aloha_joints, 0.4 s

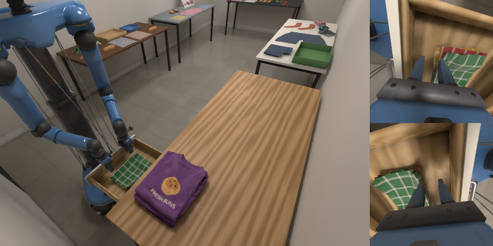R joints -21 -10 92 0 -76 -70, 363 -105 762, 9 4 -100, -100 -1 -9, 35. L joints -29 -8 90 -1 -77 -60, 359 69 763, 9 -3 -100, 100 2 9, 35. Torso joints 767. Base. Camera 1184 -384 1798, -43 59 -68, 83 56 -4
[-0.498, -0.142, 1.570, -0.022, -1.336, -1.049, 0.38, -0.373, -0.173, 1.597, 0.001, -1.330, -1.213, 0.37, 0.767, 0.000, 0.000, 0.000]

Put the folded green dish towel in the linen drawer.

[-0.495, -0.146, 1.590, -0.022, -1.352, -1.052, 0.38, -0.376, -0.179, 1.619, -0.005, -1.343, -1.209, 0.37, 0.767, 0.000, 0.000, 0.000]
